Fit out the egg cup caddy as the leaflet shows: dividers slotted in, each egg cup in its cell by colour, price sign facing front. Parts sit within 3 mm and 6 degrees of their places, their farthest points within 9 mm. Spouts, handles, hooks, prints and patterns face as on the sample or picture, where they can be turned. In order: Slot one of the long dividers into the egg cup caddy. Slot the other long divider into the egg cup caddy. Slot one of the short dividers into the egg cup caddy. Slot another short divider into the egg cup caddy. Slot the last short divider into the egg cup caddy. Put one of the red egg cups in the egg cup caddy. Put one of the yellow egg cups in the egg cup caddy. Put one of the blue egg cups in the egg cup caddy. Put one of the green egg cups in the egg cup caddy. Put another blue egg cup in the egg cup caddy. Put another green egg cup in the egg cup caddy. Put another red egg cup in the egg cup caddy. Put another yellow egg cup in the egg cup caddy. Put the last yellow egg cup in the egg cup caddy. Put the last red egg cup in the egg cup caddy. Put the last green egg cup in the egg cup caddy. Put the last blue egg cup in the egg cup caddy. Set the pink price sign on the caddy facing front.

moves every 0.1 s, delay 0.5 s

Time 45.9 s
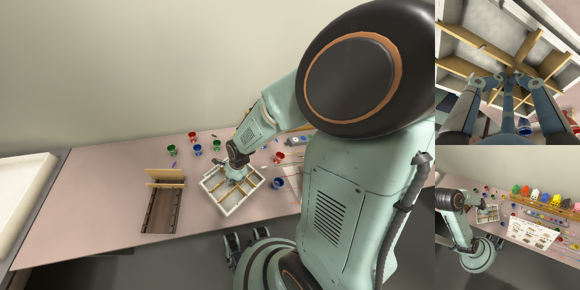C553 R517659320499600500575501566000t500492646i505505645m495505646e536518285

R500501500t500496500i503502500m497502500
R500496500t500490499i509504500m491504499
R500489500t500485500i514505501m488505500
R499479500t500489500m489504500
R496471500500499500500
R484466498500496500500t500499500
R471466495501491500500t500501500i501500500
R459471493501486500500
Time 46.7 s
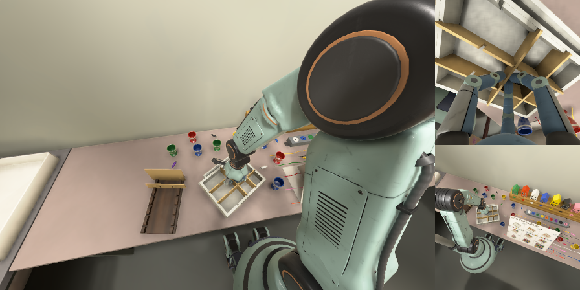C553 R517658320499600500575501566013t500484646i510509646m489509646e536518284

R451477491502483500500
R446483491502482499500
R446488490502482499500
R445492491502482500500
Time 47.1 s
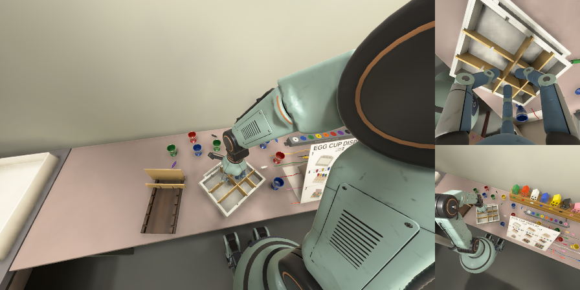C553 R514647320499600500574501568031t500476646i520512647m480512646e539513275

R444495491502482500500
R444499492502481499500
R444504493502481499500
R446510495502482500500
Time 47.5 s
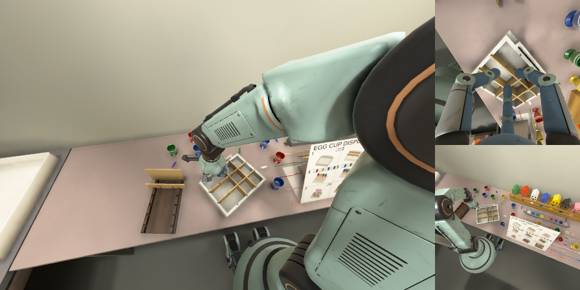C553 R491636315500600504553497585031t500477646i520512647m480512646e537512270

R449515498502483500500
R456520501502486499500
R465522503501490499500
R474522503501494500500
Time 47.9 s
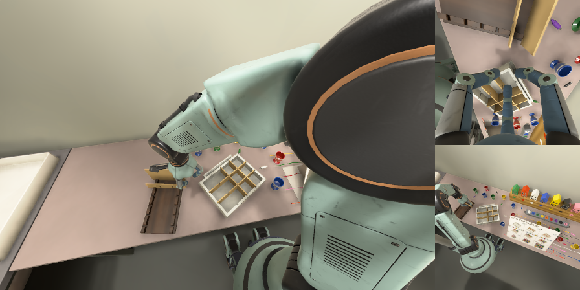C553 R467634311501600507527493596031t500477646i520512647m480512646e526515272

R482519503500497501500
R489515502500499501500
R495511502
R498506501
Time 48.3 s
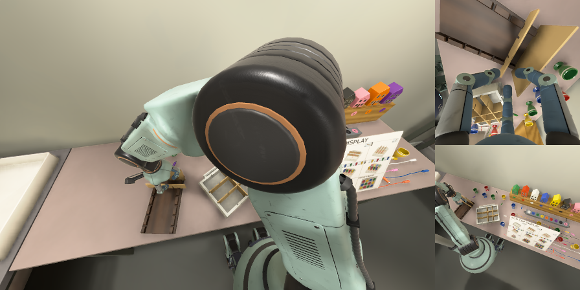C553 R446641311501599510505490599031t500477646i520512646m480512646e510523276

hold
hold
hold
R501508502t500504500i496497500m503498500
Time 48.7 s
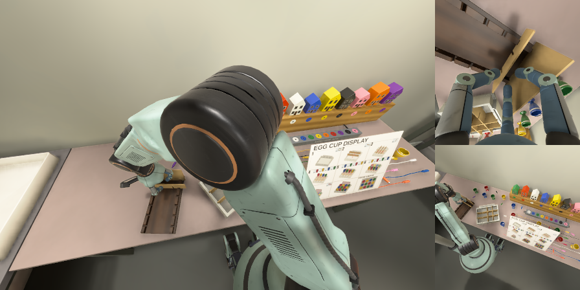C553 R439648311501599510501490599031t500477646i520512646m480512646e502530279

R502516503
R501518503t500504500m503498500
R500516503t500504500i496498500m504498500
R500511502t500504500i496498500m504498500
R500506501t500504500i496498500m504498500
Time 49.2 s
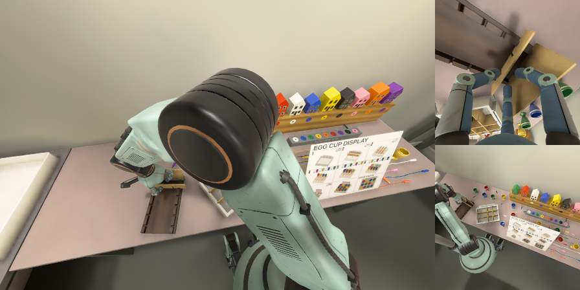C553 R439650312500599510501490599031t500477646i520512646m480512646e501531280

R500503501t500504500i495498500m504497500
Rt500504500i496498500m504497500
R500500500t500504500i495497500m504497500
Rt500504500i495497500m504498500
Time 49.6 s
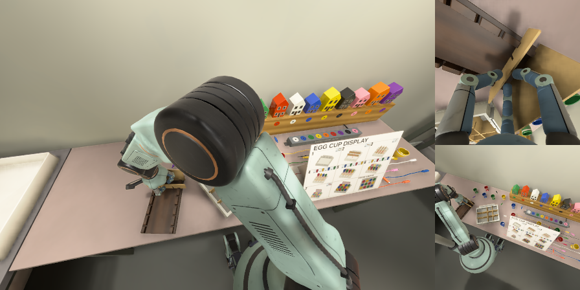C553 R439657313500599510501490599021t500482646i516509647m484510646e498534282

Rt500499500i495497500m504498500
Rt500499500i495496499m500499500
Rt500507497i492495495m507495496
Rt500520490i479487483m521488484
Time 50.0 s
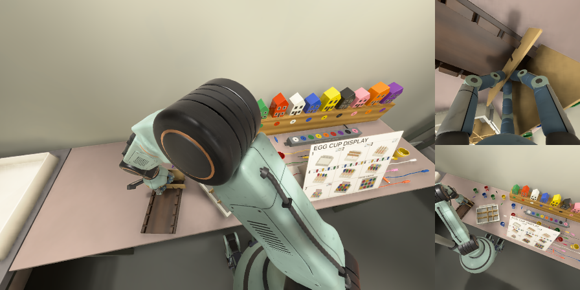C553 R439658313500599510501490599010t500487646i511507647m488507647e497535282

Rt500530481i469481469m532482471
Rt500530478i467479465m534480466
Rt500530478m533480467
hold
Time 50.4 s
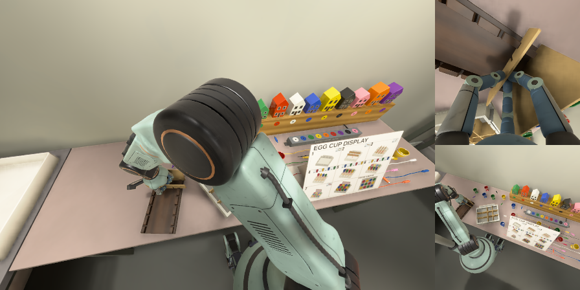C553 R439658313500599510501490599005t500486647i506504647m491505647e497535282

R500499500t500529479
R500494500
R500488500
R502479500
R506472499500501500500
